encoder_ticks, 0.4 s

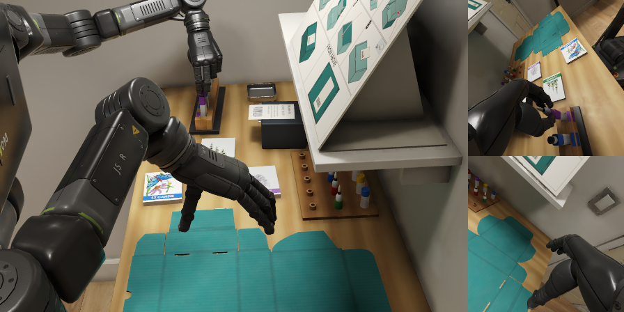R joints 89 60 -78 133 61 -87 72, 408 -199 261, 0 0 -100, 100 0 0, 96, tips 15 -12 123, 21 106 124, 4 106 125, -13 107 122, -28 104 102. L joints 33 64 -14 63 98 -100 -93, 398 520 126, 0 0 -100, -17 99 0, 13, tips 16 -32 124, 24 -60 125, 6 -60 125, -9 -41 57, -22 -40 51. Torso joints 314. Base. Camera 384 -882 807, 5 84 -54, 99 -9 -5
3065,2730,1159,3564,2738,1063,2870,96,15,-12,123,21,106,124,4,106,125,-13,107,122,-28,104,102,2422,2771,1893,2768,3161,907,994,13,16,-32,124,24,-60,125,6,-60,125,-9,-41,57,-22,-40,51,314,0,0,2048

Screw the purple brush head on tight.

3064,2731,1159,3564,2738,1063,2869,96,15,-12,123,21,106,124,4,106,125,-13,107,122,-28,104,102,2061,2802,2191,3000,3122,1186,1428,24,15,-27,124,23,-67,125,6,-67,125,-9,-39,62,-21,-39,58,314,0,0,2048
